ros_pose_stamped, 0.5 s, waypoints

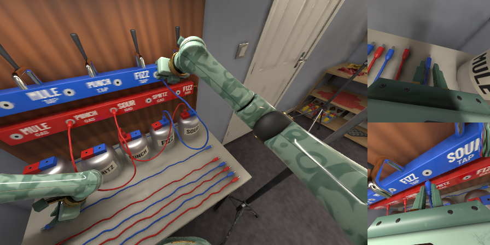R 637 83 396, 62 55 -55, 44 -83 -34, 15. L 226 469 52, -36 71 -61, 89 46 1, 21. Base. Camera 136 -1 614, 72 -1 -69, -2 -100 0
right_pose: {position: {x: 0.6366, y: 0.0825, z: 0.3962}, orientation: {x: -0.871, y: -0.137, z: -0.397, w: 0.256}}
right_gripper: {position: 0.0146}
left_pose: {position: {x: 0.2257, y: 0.4694, z: 0.0516}, orientation: {x: -0.465, y: -0.767, z: -0.234, w: 0.375}}
left_gripper: {position: 0.0211}
base: {forward: 0.0000, left: 0.0000, turn_left: 0.000}

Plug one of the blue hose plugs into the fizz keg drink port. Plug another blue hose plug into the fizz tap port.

right_pose: {position: {x: 0.6503, y: 0.0904, z: 0.3917}, orientation: {x: -0.871, y: -0.137, z: -0.397, w: 0.256}}
right_gripper: {position: 0.0002}
